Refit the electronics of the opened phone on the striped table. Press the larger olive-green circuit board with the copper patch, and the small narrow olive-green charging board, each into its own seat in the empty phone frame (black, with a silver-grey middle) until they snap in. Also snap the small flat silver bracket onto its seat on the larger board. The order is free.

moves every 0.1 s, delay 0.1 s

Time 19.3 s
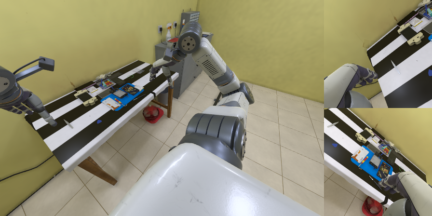C546 R495568362500600500418500558096t515488623i521606624m504606625r487607622l472604602e578572340 L396567311500600500582500442096t515512623i521394624m504394625r487393622l472396602e382537222

hold
B500497504
B500490515
B500480529
B499470543
B498461555
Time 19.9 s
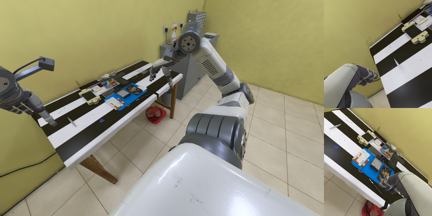C546 R495568362500600500418500558096t515488623i521606624m504606625r487607622l472604602e579572338 L396567311500600501582500442096t515512623i521394624m504394625r487393622l472396602e382537223

B497455565
B495452571
B491451573
B488452574
B488456570
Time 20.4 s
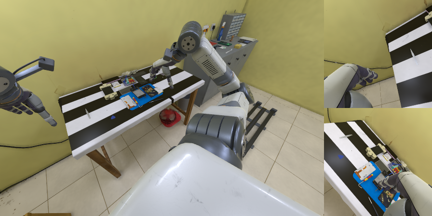C546 R495568362501600500418501558096t515488623i521606624m504606625r487607622l472604602e580572336 L396567311500600500582500442096t515512623i521394624m504394625r487393622l472396602e380537223

B487462564
B487469554
B489476543
B492485528
B496493514
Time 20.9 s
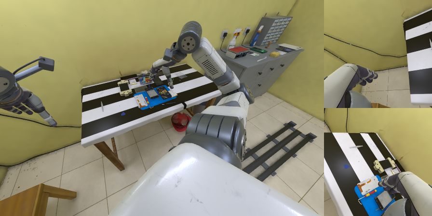C546 R495568362500600500418500558096t515488623i521606624m504606625r487607622l472604602e578572339 L396567311500600500582500442096t515512623i521394624m504394625r487393622l472396602e381537223

hold
hold
hold
hold
hold
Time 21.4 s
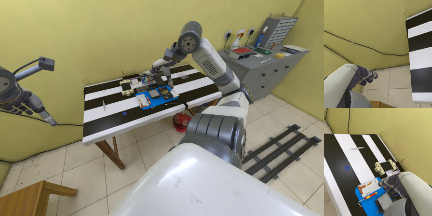C546 R495568362500600500418500558096t515488623i521606624m504606625r487607622l472604602e578572340 L396567311500600500582500442096t515512623i521394624m504394625r487393622l472396602e383537222

hold
hold
hold
Ri499500500m500490500r500497501
Ri497500500m500466493r500476499l501488505
Ri495500500m501445471r501442481l504457504
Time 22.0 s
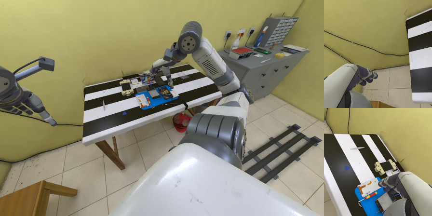C546 R495568362500600500418500558096t515488623i521606624m504601625r487605622l472604602e578572340 L396567311500600500582500442096t515512623i521394624m504394625r487393622l472396602e382537222

Ri495500500m502450457r502439455l507437481
Rm502471461r503460449l506449457
Rm501491479r502488463l503476457
Rm501498492l500498474
Rm500500494l500500493
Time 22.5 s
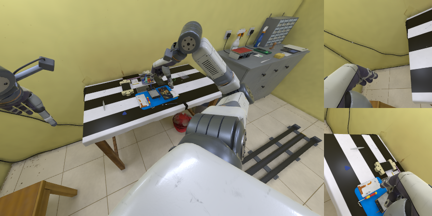C546 R495568362500600500418500558072t515488623i515605624m506544580r490540570l478538566e578572340 L396567311500600500582500442096t515512623i521394624m504394625r487393622l472396602e382537222

Rr500500498l501500498
Rt500501501i500498501l501500497
R502505507500502500500t500512501i500483499
R505513519500505500500
R508522532500508500500t500514501i500486496
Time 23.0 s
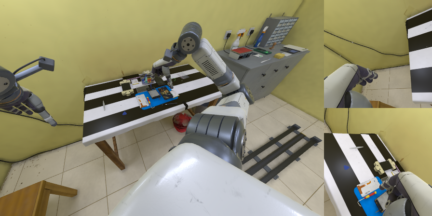C546 R496569364500600500419500559062t515492624i515595625m506544574r490540566l479539560e578572340 L396567311500600500582500442096t515512623i521394624m504394625r487393622l472396602e382537222

R510527541500511500500i501487483
R512530546500512500500t500504498i501489485
R512531547501512500500t500506493i501490488
R512532547501513500500t500510486i500498497e504503494
R512531547501513500500t500511483i500496499e503499497
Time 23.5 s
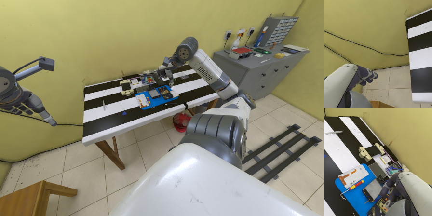C546 R501583385500600499432501573037t516507622i516576608m506544574r490540566l479539559e580577336 L396567311500600500582500442096t515512623i521394624m504394625r487393622l472396602e382537222

R512531547501513500500t501510487
R512531548501512500500t500503498i500499500
R511531547501512500500t500508500i502489497m500500498r500501498l500500499
R510531545501512500500t500504499i500499500m500499500r500501500l500500501
R509532542501511500500t501511495i501491497m500500499r500500499l500500499
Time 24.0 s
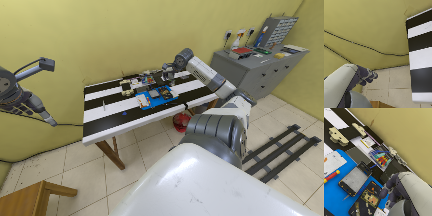C546 R507599408500600499449501586021t516520609i517568606m506544573r490540565l479539559e580576336 L396567311500600500582500442096t515512623i521394624m504394625r487393622l472396602e382537222

R507533539501509500500t503521490i503484492m500500497r500500497l500500498e494487511
R503533533501507501500t500498499i499504501m500500501r500500501l500500501
R499533525501504501500t500492502r500500501l500500501
R496532518t499487504m500500502
R495529513501501500500m500500501
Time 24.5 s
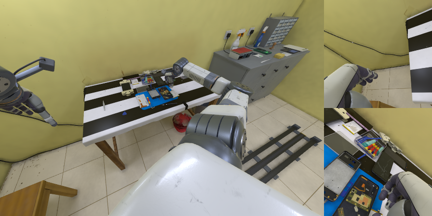C546 R510616424500600499459501591017t517525605i517570607m506543574r490540566l479539560e577571341 L396567311500600500582500442096t515512623i521394624m504394625r487393622l472396602e382537222

R496519508
R498509504
hold
hold
R499501500e500495502
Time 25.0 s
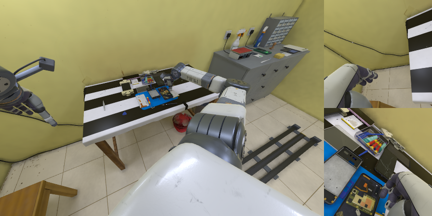C546 R508623427500600500460500592021t517522606i517572607m506543575r490540566l479539560e575568344 L396567311500600500582500442096t515512623i521394624m504394625r487393622l472396602e382537222

R493511501500498498500e495485508
R488521502500497496500e488487512
R486527504500496495500e483501511
R486528504501496495500
R489525502501496496500
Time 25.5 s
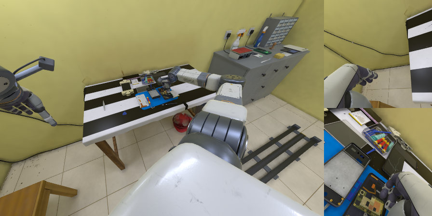C546 R504631428505600500456502590021t517522606i517572607m506543575r490540566l479539560e571565348 L396567311500600500582500442096t515512623i521394624m504394625r487393622l472396602e383537222

R493519501
R498510500500499499500
R500505500
R500501500
hold
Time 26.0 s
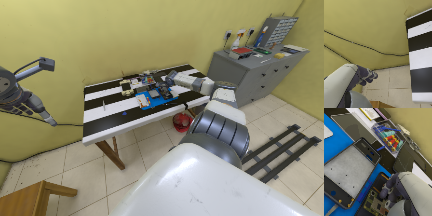C546 R502638429508600501454503588021t517522606i517572607m506543575r490540566l479539560e566573348 L396567311500600500582500442096t515512623i521394624m504394625r487393622l472396602e382537222

hold
Rt501505500i501495500
hold
hold
Rt500502500i500495500
hold
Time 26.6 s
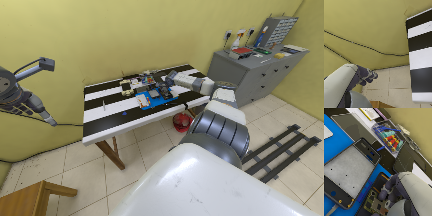C546 R502638428508600501454503589014t518527606i518568607m506543575r490540566l479539560e566573348 L396567311500600500582500442096t515512623i521394624m504394625r487393622l472396602e382537222

Rt500501500i500495500
Rt499499499i500499499m500500499
Rt500502498i501497498m500500498r500500498l500500498
Rt500505498i501495497m500500497r500500497l501500497
Rm500500497
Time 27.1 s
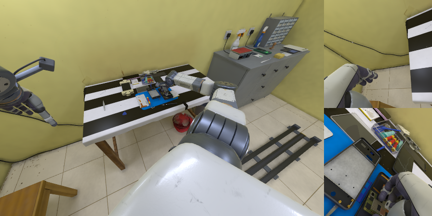C546 R502638429508600501454503589013t517526606i518566607m506543573r490540565l479539559e566573348 L396567311500600500582500442096t515512623i521394624m504394625r487393622l472396602e382537222

Rt501506499i501493498m500500497r500500497l501501497
Rt500506498m500500497r500500497
Rm500500497l500500498
Rm500500497r500500497l500500498
hold
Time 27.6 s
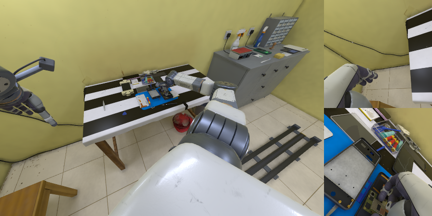C546 R502638429508600501454503589013t517527607i518566608m506543569r490540561l479540555e566573348 L396567311500600500582500442096t515512623i521394624m504394625r487393622l472396602e382537222

Ri501493497m500500497r500501497l500501498
R500496500
R499490500m500500497l500501498
R490484504500501501500m500501498r499501498
R479484508500502502500
R466489514499502503500
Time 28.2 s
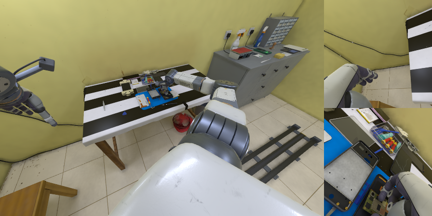C546 R501634429508600501454503589013t517527607i517566608m506544564r490541557l479541552e566573349 L396567311500600500582500442096t515512623i521394624m504394625r487393622l472396602e382537222

R456495517499503503500m500501499r500502499l500501499
R450499519499503503500
R450500519499503503500
R460504515499502503500
R472509510
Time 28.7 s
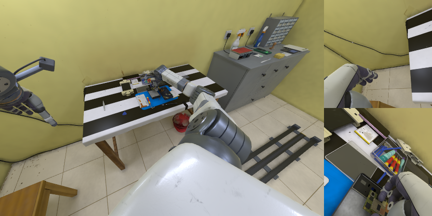C546 R480631437503600498458503591014t517527607i517566608m506545563r490543556l478542550e543584353 L396567311500600500582500442096t515512623i521394624m504394625r487393622l472396602e382537222

R487509505501501501500
R495504502
hold
hold
hold
